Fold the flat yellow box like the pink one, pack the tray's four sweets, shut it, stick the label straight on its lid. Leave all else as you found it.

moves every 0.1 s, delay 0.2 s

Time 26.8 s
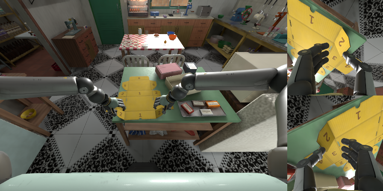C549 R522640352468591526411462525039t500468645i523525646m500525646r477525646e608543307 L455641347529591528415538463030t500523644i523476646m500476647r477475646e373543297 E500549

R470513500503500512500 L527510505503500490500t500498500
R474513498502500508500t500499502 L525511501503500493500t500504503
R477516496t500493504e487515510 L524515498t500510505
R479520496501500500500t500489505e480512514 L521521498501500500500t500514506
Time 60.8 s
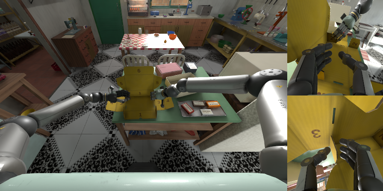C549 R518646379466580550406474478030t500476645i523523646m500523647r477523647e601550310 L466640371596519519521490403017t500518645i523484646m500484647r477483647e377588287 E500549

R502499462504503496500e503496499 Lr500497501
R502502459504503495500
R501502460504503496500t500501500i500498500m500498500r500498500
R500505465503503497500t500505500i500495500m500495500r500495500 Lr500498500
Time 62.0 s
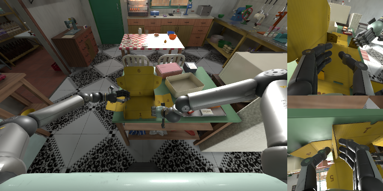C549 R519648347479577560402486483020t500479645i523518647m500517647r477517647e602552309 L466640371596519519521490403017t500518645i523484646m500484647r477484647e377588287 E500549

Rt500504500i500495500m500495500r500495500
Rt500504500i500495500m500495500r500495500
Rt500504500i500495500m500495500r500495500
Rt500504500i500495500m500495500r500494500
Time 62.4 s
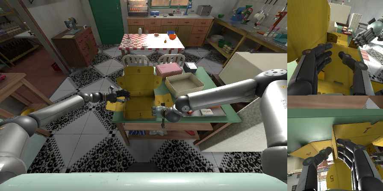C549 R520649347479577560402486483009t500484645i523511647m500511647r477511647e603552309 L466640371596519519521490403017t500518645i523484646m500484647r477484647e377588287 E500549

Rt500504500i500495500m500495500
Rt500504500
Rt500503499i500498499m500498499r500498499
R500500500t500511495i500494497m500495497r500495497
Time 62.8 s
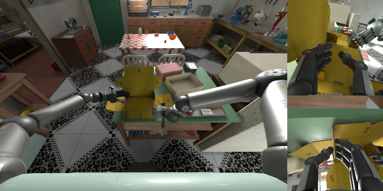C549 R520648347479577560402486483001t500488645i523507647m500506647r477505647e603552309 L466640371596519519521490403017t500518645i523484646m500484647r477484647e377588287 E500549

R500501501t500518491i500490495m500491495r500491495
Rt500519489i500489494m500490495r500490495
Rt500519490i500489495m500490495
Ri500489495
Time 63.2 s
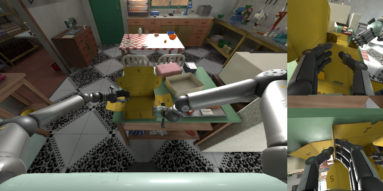C549 R519649347479577560402486483000t500490644i523506646m500505646r477504646e602552309 L466640371596519519521490403017t500518645i523484646m500484647r477484647e377588287 E500549

hold
R500499502496500500500
R500497506489500499500
R500495510483500499500
R500496511481500499500
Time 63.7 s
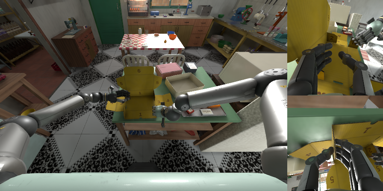C549 R519648348479581554402486484000t500490644i523506646m500505646r477504646e601550310 L466640371596519519521490403017t500518645i523484646m500484647r477484647e377588287 E500549

R500496511480500499500
R500497510479501499500e483489509
R500498511479501499500e480490510
R500500511480500499500
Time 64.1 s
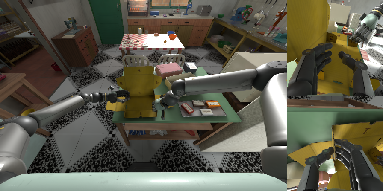C549 R519647352481594529402483489000t500490644i523506647m500505646r477504645e597545313 L466640371596519519521490403017t500518645i523484646m500484647r477483647e377588287 E500549

R500501511479500499500
R500502511479500498500
R499504511479500498500
R499506511480500499500 Lr500500501
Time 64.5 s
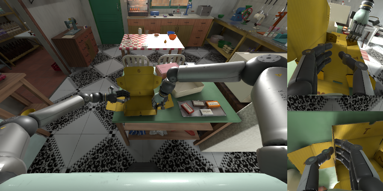C549 R519646357483599501402483493000t500490644i523506647m500505646r477504645e587543317 L466640371596519519521490403017t500518645i523484646m500484647r477483647e377588287 E500549

R500506508483501499500
R500505503
Ri500488494r500491497
R501504497499500500500 Lr500499500
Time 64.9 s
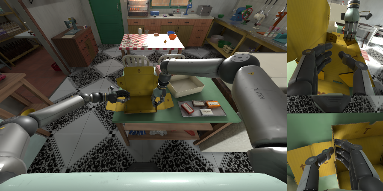C549 R519647360484597480401483498000t500490644i523505646m500505646r477504645e574545321 L466640371596519518521490403017t500518645i523484646m500484647r477484647e377588287 E500549

Lr500499499
hold
R501504497
R501505499t500515493i500490495m500491497r500492497
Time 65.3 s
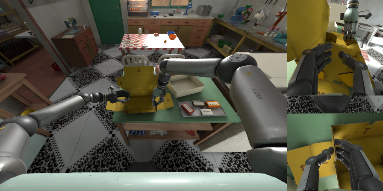C549 R519647361484597480401483498000t500490644i523505646m500505646r477505646e574545321 L466640371596519518521490403017t500518645i523484646m500484647r477485647e377588287 E500549

R501506502t500513494i500491495m500492497
R501508505t500511495i500492496m500493498r500494498
R501509506t500510496m500494498
R501510506501500500500t500509496i500493497r500494498 Lr500498501
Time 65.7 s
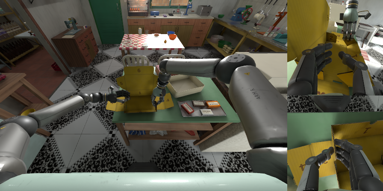C549 R519647362484597480401483498000t500490644i523505646m500505646r477505646e572546322 L466640371596519519521490403017t500518645i523484646m500484647r477484646e377588287 E500549

R502511506502500500500t500508497
R502512506503500500500i500494498
R502513506504500500500t500507498
R502513505505500500500t500506498r500492497 Lr500499500
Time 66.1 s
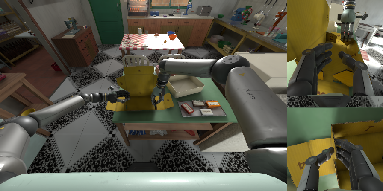C549 R518649365484597481401483498000t500491643i523506646m500506647r477506647e570547322 L466640371596519519521490403017t500518645i523484646m500484647r477484647e377588287 E500549

R502512503505499500500
R502512502505499500500
R502512502505500500500r500492496
R502512501505500500500
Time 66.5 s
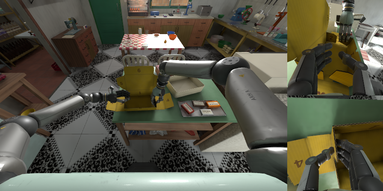C549 R518651368484598487402483496000t500491643i523506646m500506647r477506648e572548322 L466640371596519519521490403017t500518645i523484646m500484647r477484646e377588287 E500549

R502511501505500500500
R501511500504500500500
R501510500504500500500
R502509499
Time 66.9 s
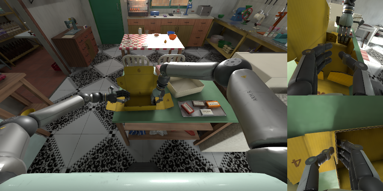C549 R518654369483598493402483496000t500491643i523506646m500506647r477506648e574550322 L466640371596519519521490403017t500518645i523484646m500484647r477484646e377588287 E500549

hold
R502506498501499500500
Lr500498501
Rt500505499i500494498r500492496
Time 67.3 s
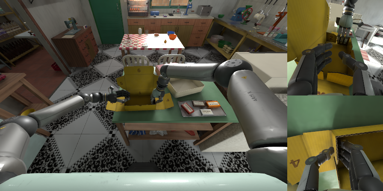C549 R518655370483598495402483495000t500490643i523506646m500506647r477506648e575550321 L466640371596519519521490403017t500518645i523484646m500484647r477484646e377588287 E500549

hold
L501503498503501500500
L501505497510502502500
L501507496514503503500
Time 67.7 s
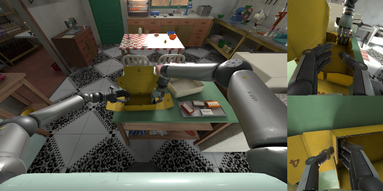C549 R518655370483598496402483495000t500490644i523506646m500506647r477505647e575550321 L466641370596519518520492402017t500518645i523484646m500484647r477484647e377588287 E500549

L501507496515504503500
L502508496515504503500
L502508497516503503500
L501506498511502502500
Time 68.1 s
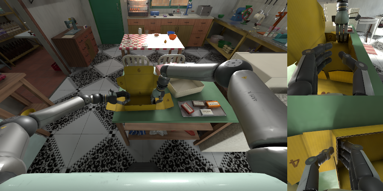C549 R518655370483598496402483495000t500490644i523506646m500506647r477505647e575550321 L466643369597519518515515402017t500518645i523484646m500484647r477484647e377588287 E500549

Ri500495498m500495497 L501505498504501501500r500499500
Rt500503499i500497499m500497499r500497498 L501506498
Rt500500499i500499500m500500501r500501500 Lr500501499
R501504497t500499500i500501500m500501500 Lr500502499
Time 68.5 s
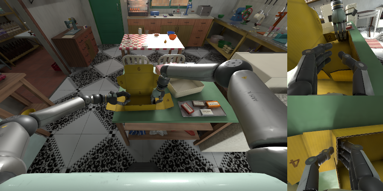C549 R518655370483598496402483495000t500490644i523506646m500506646r477505647e575550321 L466643369597519518513525404016t500517645i523484646m500484647r477482647e377588288 E500549

hold
Rt500499500i500501499m500501499r500501499 Lr500502499
Rt500498501i500501500m500502500r500502500 Lr500503500
Rt500493501i500506500m500506500r500507500
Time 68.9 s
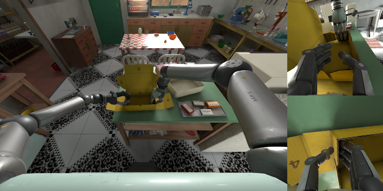C549 R518655369483599496402483495001t500489644i523508646m500507647r477507647e575550321 L466643369596520517512524404016t500517645i523484646m500484647r477482647e377587288 E500549

Rt500489501i500510500m500510500r500511500
Rt500492501i500508500m500508500r500509500
Rt500496500 Lt500501500
Rt500501500r500502500 Lr500502499
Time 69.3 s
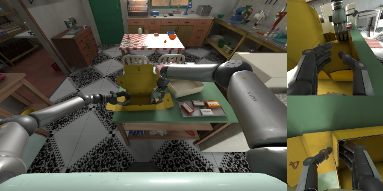C549 R518656369483599496402483494017t500480645i523516646m500515647r477515647e575551321 L466643369596520517512524404016t500517645i523484646m500484647r477483647e377587288 E500549

Rt500501500m500502500r500501500 Lr500503499
R503488500t500497500i500505500m500505500r500504500 Lt500501500
R506469500t500493500i500507500m500507500r500507500e508480498
R509457500500501501500m500506500e513471495 Lt500501500
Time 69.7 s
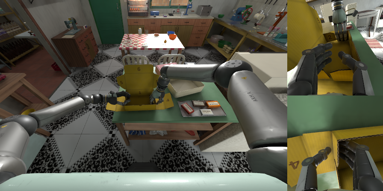C549 R519654369483599496402483494020t500480645i523518646m500518647r477518647e576550321 L466643369596520518513524404016t500518645i523484646m500484647r477484647e377587288 E500549

R513457500501502501500e513475494
R525469505503504502500t500498500e525484490
R540485510505508504500 Lr500501500
R549496512506511505500
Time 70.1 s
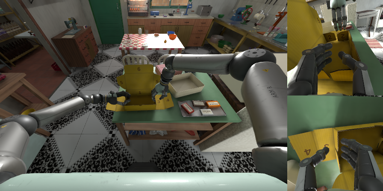C549 R525638371482598499402482497032t500474645i523524646m500524647r477524647e584539318 L466643369596520518513524404016t500518645i523484646m500484647r477485646e377588288 E500549

R547501512507512506500
R542505511507514506500
R537509510507516507500 L501505498502500499500
R528516508506514507500
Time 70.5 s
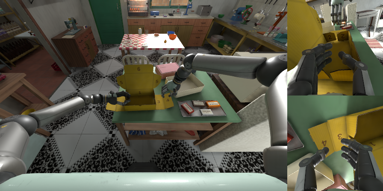C549 R542637376475596511404474510032t500474645i523524646m500524647r477524647e599541311 L466643369596520517512524404016t500518645i523484646m500484647r477485647e377587288 E500549

R520523506505510507500e518518487
R510529503503506507500e510519494 Lr500501499
R503535500503503506500e504521498
R499527499502500504500e500517499
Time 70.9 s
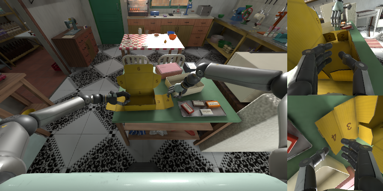C549 R553645379468592523411463525032t500474645i523524646m500524647r477524647e611548303 L466643369597520517512525404016t500518645i523484646m500484647r477484647e377587288 E500549

R500512499 L500506498
Lr500500501
hold
Rm500499500r500499500
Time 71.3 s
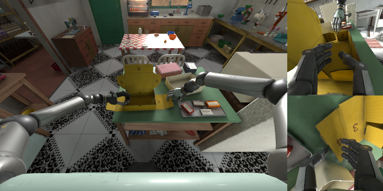C549 R553654379464590525413458525032t500474645i523524646m500524647r477524647e612554302 L466643369597520517512525404017t500518645i523484646m500484647r477484646e377587288 E500549

R495501499500497501500t500504500i500497500m500496500r500495500 L500506499500499499500
R488504498500493503500t500505500i500496500m500495500r500494500 Lr500501499
R483503497501490505500t500505500i500496500m500495500r500494500 L501505499499499499500t500499500
R481499496501489505500t500505500i500496500m500495500r500494500
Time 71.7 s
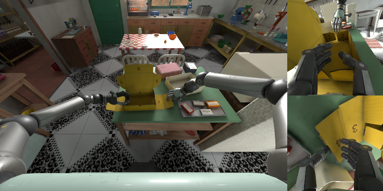C549 R551655379461589523413456521027t500476645i523522646m500521647r477521647e611555303 L466643369596520517513524404017t500518645i523484646m500484647r477484647e377588288 E500549

R482495497501489504500t500502500i500496500m500495500r500494500 L500504499499500498500
R484495497500490503500t500499500i500496501m500495500r500494500
R490495498500492502500i500496501m500495500r500494500 L500504499500499499500
R496495499500494500500t500499500i500495500m500495500r500494500
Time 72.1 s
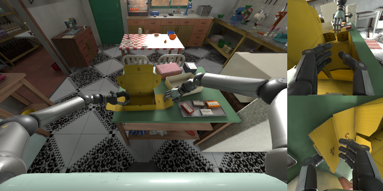C549 R543654378452586517413451506019t500479645i523518647m500516647r477514647e609556304 L466644369597519517513522403016t500518645i523484646m500484647r477485646e377588288 E500549

R500495499500495499500i500494500m500495500r500494500
R501495499500496498500i500494500m500495500r500494500 Lr500499501
R501495500500496498500i500494500m500495500r500495500
R501495500500496499500i500494500m500494500
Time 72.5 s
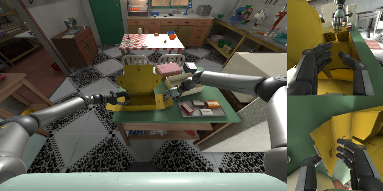C549 R542652377451586514413451500016t500477645i523513647m500511647r477508647e608555305 L466644369597519518513522403016t500518645i523484646m500484647r477485646e377588287 E500549

R496488499500497497500i500496500m500498500
R487477499500498493500t500508498i500497498m500497498r500496498
R479472499501499490500t500516494i500494496m500494496r500492496
R473474498501500489500t500524489i500490494m500490494r500488493e476476514
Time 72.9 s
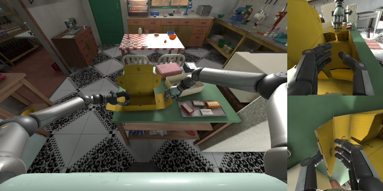C549 R540647377456589511410456495010t500477645i523506647m500506646r477504647e605550307 L466643369596519518513522403016t500518645i523484646m500484647r477484647e376588287 E500549

R469478498500500489500t500522490
R467482498500500489500t500519491i500493497m500492497r500488494
R467487498501501491500t500518492i500494498r500487494
R467492498501501492500
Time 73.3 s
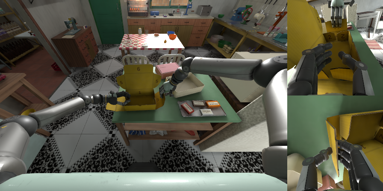C549 R529637377471595512404472494000t500486642i523501643m500502644r477502645e594540313 L466643369597519518513522403016t500518645i523484646m500484647r477484647e377588287 E500549

R468497498500500493500m500491496r500485492
R469500498500500494500
R478502498500501496500
R490503499 Lr500500499
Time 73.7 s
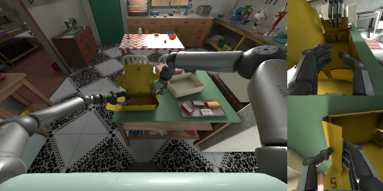C549 R517634376481597513402482494000t500486642i523501644m500503645r477503646e584538318 L466643369597519518514522403016t500518645i523484646m500484647r477484647e377588288 E500549

hold
Rt500516493m500489494r500483490
hold
hold
